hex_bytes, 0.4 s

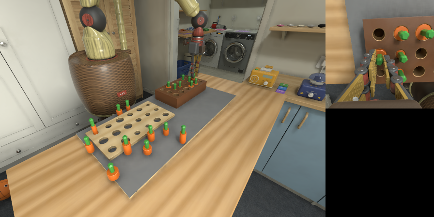R 184 314 861, 0 100 0, -68 0 -73, 12. Camera 419, -1 55 83, 100 2 0

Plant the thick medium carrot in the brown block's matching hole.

80280483B800800800C86
